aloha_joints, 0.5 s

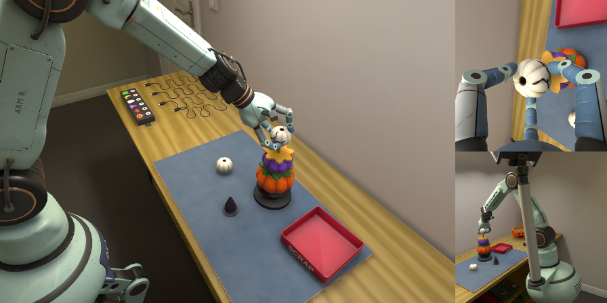R joints 0 16 109 -67 21 -91, 583 -77 268, 58 -32 -75, -65 36 -66, 49, tips 0 -30 146, 28 17 146, -29 17 146. Torso joints 261. Base. Camera 147 -530 746, 38 65 -66, 86 -51 -1
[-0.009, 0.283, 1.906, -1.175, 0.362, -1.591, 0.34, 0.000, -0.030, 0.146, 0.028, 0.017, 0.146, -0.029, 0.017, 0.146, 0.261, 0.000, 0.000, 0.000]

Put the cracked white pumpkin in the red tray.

[0.078, 0.233, 1.816, -0.806, 0.399, -2.014, 0.24, 0.000, -0.016, 0.142, 0.013, 0.007, 0.141, -0.011, 0.006, 0.139, 0.261, 0.000, 0.000, 0.000]
